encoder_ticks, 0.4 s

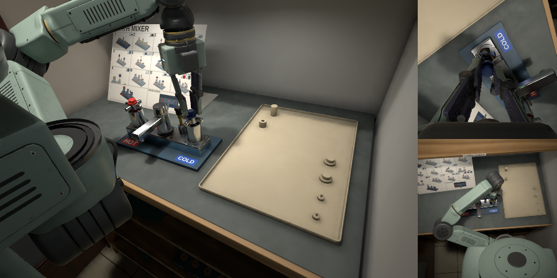R joints -81 110 58 124 55 103 -117, 538 67 143, 0 0 -100, -90 43 1, 18. Torso joints 582. Base. Camera 190 -288 403, 61 53 -59, 61 -79 -9
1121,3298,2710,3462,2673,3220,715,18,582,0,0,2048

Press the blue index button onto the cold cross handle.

1119,3294,2720,3471,2681,3210,715,10,581,0,0,2048
